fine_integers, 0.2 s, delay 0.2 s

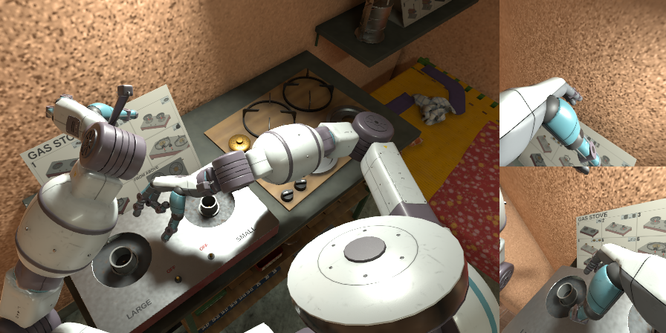R 565 262 163, -29 67 -68, 91 41 1, 56, tips 21 6 153, 21 110 155, 9 54 92. L 738 279 412, 70 -38 -61, -55 -83 -11, 119, tips 21 13 152, 30 -130 154, 6 -130 154. Camera 64 254 1013, 52 -27 -81, -44 -90 2
56536,26186,16327,-12932,-20138,-5821,5588,2139,587,15337,2114,10991,15485,861,5438,9209,73763,27950,41181,25513,-8470,13003,11900,2136,1349,15194,2993,-12958,15361,578,-13009,15449

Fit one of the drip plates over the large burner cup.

57850,16151,15694,-14185,-19114,-6536,5624,2143,553,15333,2118,11018,15483,862,5445,9231,73750,28025,41197,25534,-8455,13001,11900,2134,1348,15194,2993,-12955,15362,578,-13005,15449
